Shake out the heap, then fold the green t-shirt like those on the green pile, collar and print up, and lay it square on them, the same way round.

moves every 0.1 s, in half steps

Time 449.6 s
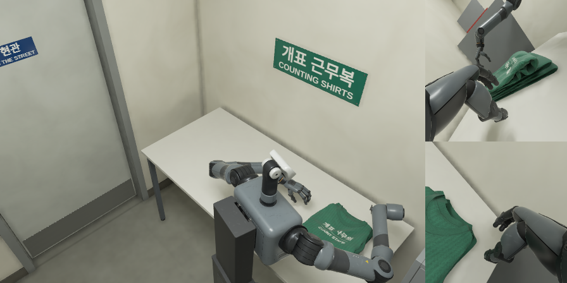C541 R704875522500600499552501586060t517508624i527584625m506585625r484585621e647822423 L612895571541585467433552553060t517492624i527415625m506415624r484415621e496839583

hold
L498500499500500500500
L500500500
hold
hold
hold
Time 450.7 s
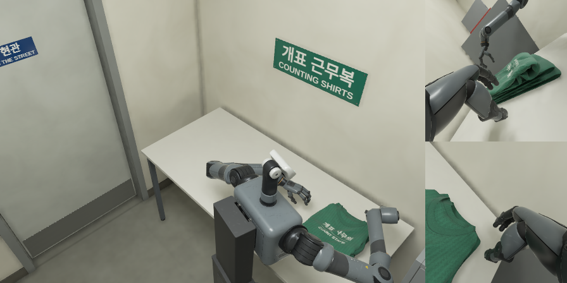C541 R698874520504600506551493585058t517510624i527584625m506585625r484585621e644825415 L611892566545584470430554547060t517491624i527415625m506415624r484416621e491837581

R440498482517500492500t499500500m500499500r500499500e471514437 L496474461498476495500t500499500i500501500r500501500e464470497
R437500480518500490500t500503500 L495474458498476495500t500496500i500502500m500502500e469464501
R437498478518500490500t500500499i500499500m500498500r500499500 L496476454499476493500t500501500m500500501r500501500e485450519
R441498476518500490500t500503500m500499500r500499500 L501480450497478492500m500501500
R444502473518500490500t500499500m500499500r500499500 L502482452497478492500t500501500m500501500r500501500
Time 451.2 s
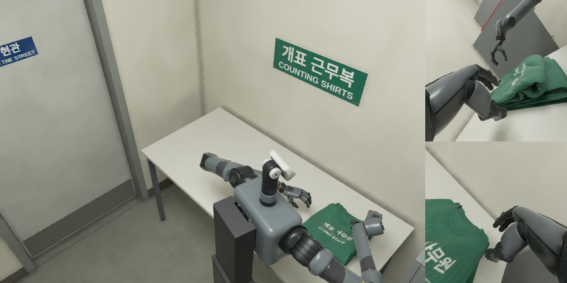C541 R681873515512597521550475583055t517512623i527583625m506583625r484584621e635830399 L610886554555581478425559530056t517489624i527418625m506416625r484416621e487823587

R448504470516500490500r500499500 L499488462499476493500
R448504465516500490500t500499500i500499500m500499500r500499500 L499498469500474496500t500499500r500501500
R444504459518500490500 L498502455500476496500m500501500
R442506454516502490500m500499500r500499500 L500500447500478496500r500501500
R441510451515502491500t500504500i500499500m500499500 L503502444500480496500i500501500m500501500
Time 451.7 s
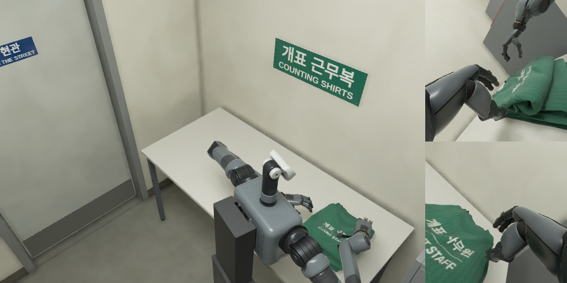C541 R667874506522591536547458578054t517511624i527582625m506582625r484583621e616838385 L610884543562578491423563512054t517488624i527418625m506418625r484417621e497818595

R439514451515500491500t500501500i500500499r500499500 L506504443500480496500i500501500r500501500
R439518451516500490500t500504500i500498500m500498500 L508504444502480496500t500496500i500502500m500501500
R441520451516500490500t500499500i500500499m500499500r500499500 L508504444502480496500t500499500m500501500r500501500
R443522452516500490500i500499500 L505504445500480496500t500496500i500502500m500502500
R447524456515502491500t500499500r500499500 L505506450500478496500t500499500i500501500m500501500r500501500
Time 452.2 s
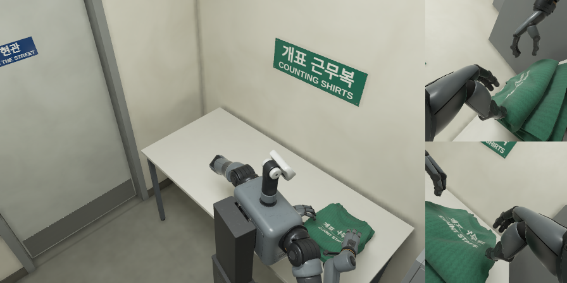C541 R651878494529582549542443571051t517513624i527581624m506581625r484581621e584845375 L612885529566575503425566498051t517486624i527420625m506419625r484419621e498837586

R456528462515502491500 L504506458500478496500t500501500
R464532468516500490500r500499500 L503508464500480496500t500501500r500501500
R474536475515500491500i500499500m500499500 L501512474501482494500t500501500
R483540484514502493500 L498518484501486492500
R491554491512502492500 L496536489501492492500
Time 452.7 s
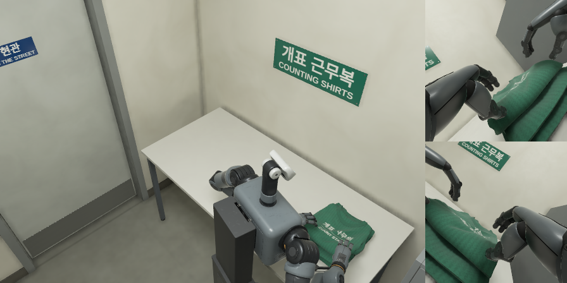C541 R642885487536572560537430561051t517513624i527580625m506580625r484580621e558849381 L613888521568571515430570485050t517486624i527420625m506419625r484420621e497851572

R495564496510500493500 L496552494502498490500
R501554503508500497500 L504546500501500492500
R508532510505500498500 L513530506
R514516517 L521514512501500498500
R518508519 L522506514
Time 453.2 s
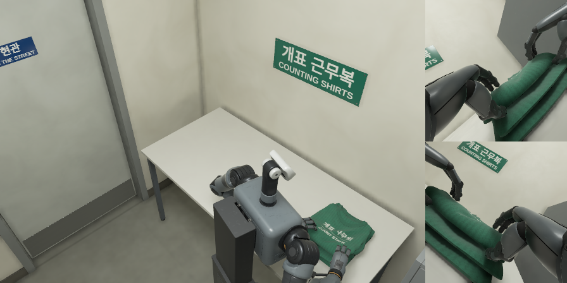C541 R643896488539566564534425557050t517514624i527580625m506580625r484580621e555855389 L615897521572567517434574485050t517486624i527420625m506419625r484420621e499855568

R512504512 L515504511
R505502504
L500500500t500502500
Rt500498500
Rt500501500i500497500m500497500r500497500 Lt500499500i500503500m500503500r500503500
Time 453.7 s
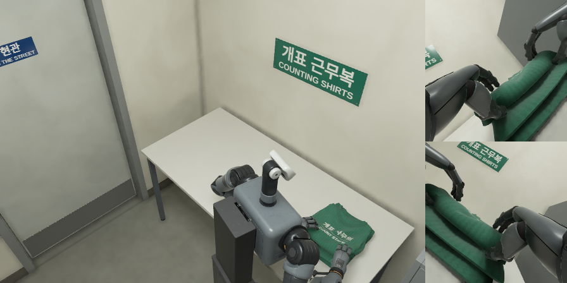C541 R645897490538567564534425557049t517515623i527580625m506580625r484580621e557856390 L617897523572567517435574485049t517485623i527420625m506420625r484420621e500855568

R501500498t500504500m500498500r501494500 Lt500495500m500502500r501506500
Rt501512499i500494500m500496499r501494500 Lt501488499i500506499m500504499
R499502497t501521496i499489498m500494498r500495500 L498500499499500497500t501478496i499511498m500506498r500505500
R499502497t502527493i499485497m500491498r500496500 L497502501t502473493i499515497m500509498r500504500
R499502497t502521494i499486497m500491499r500495500 L496504500500500500500t502479494i499514498m500509499r500505500
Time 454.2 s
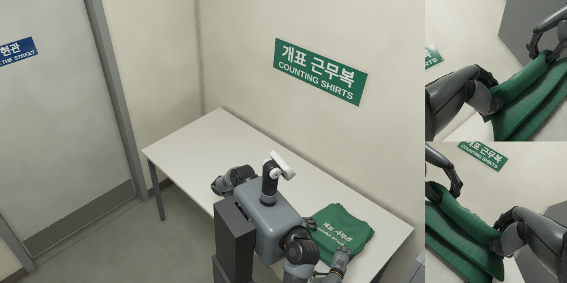C541 R645897489538567564534425557014t518538619i525566623m506571623r485572621e557856390 L617898523573567517435575485013t518461619i525434623m506429623r485428621e500855568

R499502497t501511497m500493500r501494500 Lm500508499r501506500
R497504497t500503500m500495500r501493500 L496502500t500496500r501507500
R497504497i500495500m500496500r501494500 L496504500t500497500i500506499m500505500r501506500
R497504497497500501500t500502500m500496500r500495500 Lt500497500r500505500
Rt500506499i499494499m500496499r500496500 L498502499t500494498i499507499m500504500r500504500
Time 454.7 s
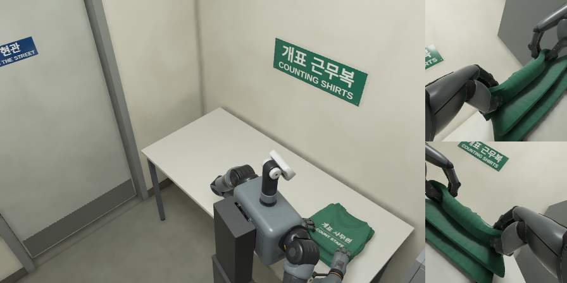C541 R644898489538567564535426557008t518540620i525563623m506565623r486564621e556855389 L616898523573567517435574485008t518460620i525437623m506435623r486435621e499855568

R499502497500500500500t500507498i499493498m500495499r500496500 L497504501m500504500r500504500
R500504496t501511497i499491498m500495499 L496504500t501490497i499509498m500505499
R498504495t501514495i499489497m500494499r500497500 L496504500t501486494i499511496m500506498r500503500
R497504497t502516493i499488496m500493498r500497500 L496504500t502483493i499513496m500507498r500503500
R497506497t502518492i499486495m500492497r500496499 L496506500t502482492i499514495
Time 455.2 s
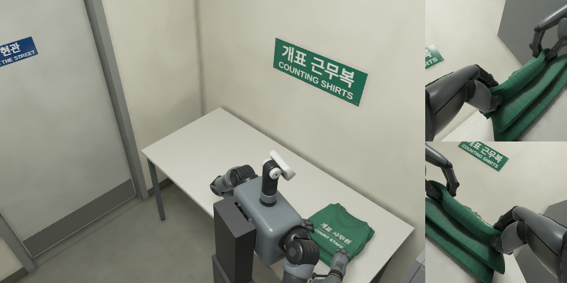C541 R644899488538567564534426557004t518541621i525561624m506562624r486560622e556855389 L615899523573567517435575485005t518460620i525438624m506438624r486439622e499855568

R500506496m500492497 L496506500t502482492m500507498r500503499
Rt502518492i499485495m500492497 Lt502481492i499515495r500504499
Rr500498500 Lm500507497
Rr500498500
Rt502520491i499484494m500491497r500497500 Lt502480491i499516494m500508497r500503499
L500500500r500503499
hold
Lm500508497
hold
Rr500498499 Li499517494
Lt502479491r500503499
hold
Lm500508497r500504499
Lm500509497
hold
Lt502478490i499518494
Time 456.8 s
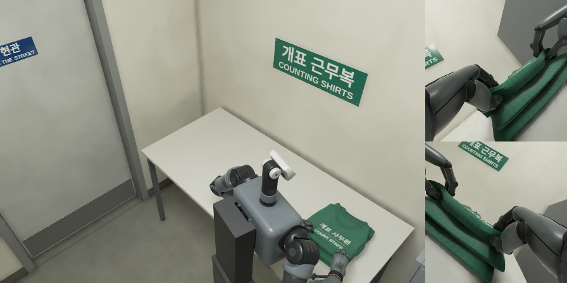C541 R644899487538567564534426557004t518541621i525561624m506561624r487557621e555855389 L614900523573567517435575485004t518459621i525438625m506439625r486442622e498855567

hold
Lm500509496
Rt502521491 Lr500504499
Li499518493
Ri499483494m500491497 Lt502477489
Rr500498500 Lm500509496
Rt502521490m500490496
Rr500497499
R500498500i499482494m500490496 L500498500
R498494499 L498494499
R496488498t502522490 L497488497
R495484498i499482493m500490496r500497500 L496484494
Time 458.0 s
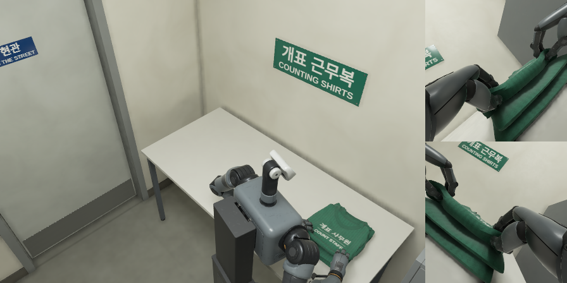C541 R643898487538567564535426557003t518541622i525560625m506561625r487556621e555855389 L614899522573567517435574485004t518460622i525439625m506440624r487443622e498855568

R493482497 L494482493
R492482494t502523489 L493482492
R489484491m500490496 L492484490501500498500
R487488490503500499500 L489488486
R486492487503500497500r500498499 L487492485500500496500
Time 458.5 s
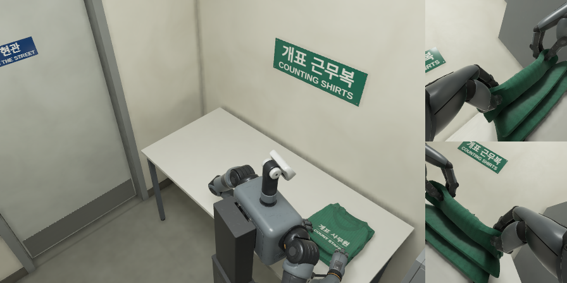C541 R641894485538567564534425557003t518541622i525560625m506560625r487555622e552852386 L612895520573566517435575485004t518460622i525439625m506440624r487443622e496854567

R484494486504500495500 L484494486501500494500
R482494485505500498500 L481496485
R481496483505500498500 L480496482502500496500
R481496483 L482496481502500496500
R482498485503500497500 L483498484502500496500
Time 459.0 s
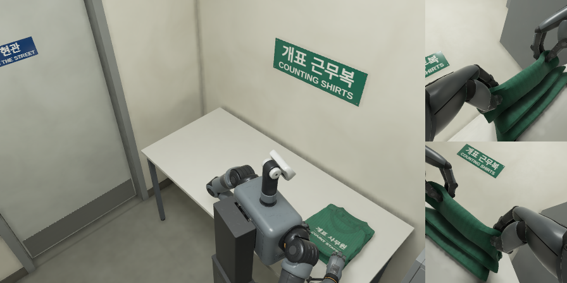C541 R636892481540563566533423554003t518541622i525560625m506560625r487555622e547849386 L608893516575563518439578486004t518460622i525439625m506440624r487443622e493854565

R486500487 L484500486502500496500
R489500491 L487500490
R494500495
R497500497
L500500500
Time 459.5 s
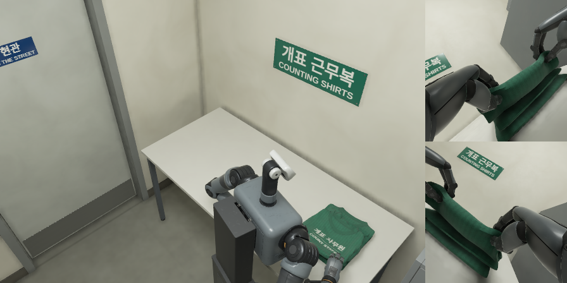C541 R634892479540562567532422553003t518541622i525560625m506560625r487555622e544847385 L605893513576562518440579486004t518459622i525439625m506440624r487443622e492854564

hold
hold
R500500500
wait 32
Rm500489496
hold
Rt502524489
Ri499482493r500498499
Rm500489495
hold
Ri498481493
hold
Rr500498500
R500496500t502525488 L500496500
R500490500r500497499 L498490499
R500484500 L498482499
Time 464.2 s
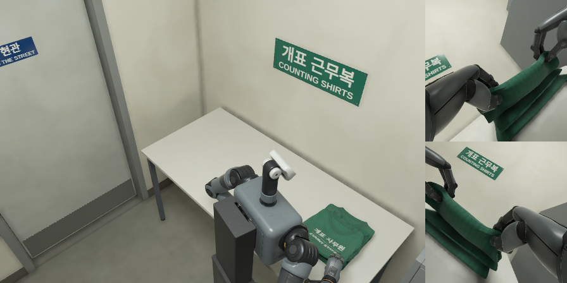C541 R634892479540562567532422553003t518540622i525559625m506560625r487554622e544847385 L605892513576562518440579486004t518459622i525439625m506440624r487443622e492854564

R498476499501498498500 L498476499
R499468497 L498470499
R499464497 L498464499499500497500
R499462497502500501500 L499462497
R498462499503500499500 L497462497e500492511
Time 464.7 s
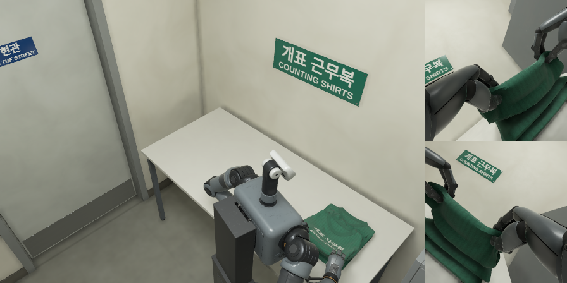C541 R633884479540562568531421553003t518540622i525559625m506560625r487554621e544843382 L605885513577561518440579486004t518459622i525439625m506440624r487443622e490852565

R498462499503500497500 L496462498501500498500e500490511
R497462497 L496462498502502496500e495492506
R497468497503500499500 L502456481495502491500e458502452
R499474497 L508454473494502489500e406500368
R497478497503500497500 L501474494500500496500e377472306
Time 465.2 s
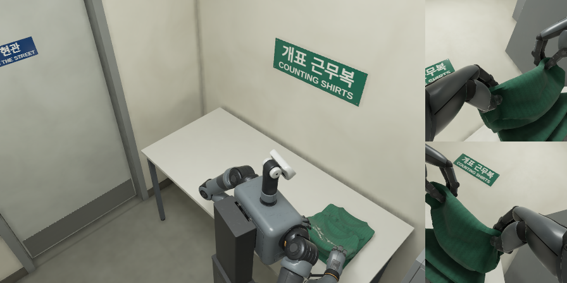C541 R633874479540560569530420551003t518540622i525559625m506560625r487554621e542840380 L605873510580558515444582485004t518459622i525439625m506440624r487443622e481851554

R496482494 L487500514505498504500e400452319
R497486497 L487506514505498504500e446458377
R501490503 Le480478436
L502500505
hold
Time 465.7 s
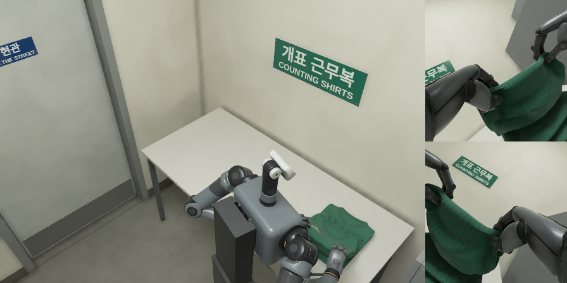C541 R632871478541558570530419550003t518540622i525559625m506560625r487554621e542838379 L604873512579559518443581486004t518459622i525439625m506440624r487443622e467843525

hold
hold
hold
hold
hold
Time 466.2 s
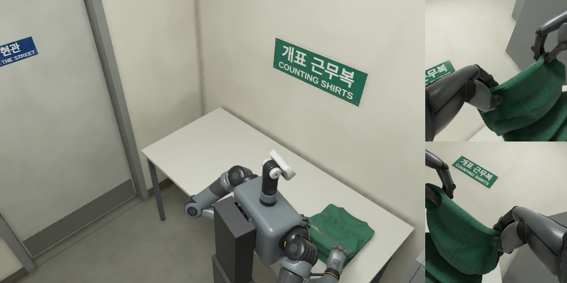C541 R632871478541558570530419550003t518540622i525559625m506560625r487554621e542838379 L604872512579559518443581486004t518459622i525439625m506440624r487443622e467843525

hold
R497504497 L497504497
R494508495 L494508495501500503500
R489514491497502501500 L490514493
R487520490 L487518490
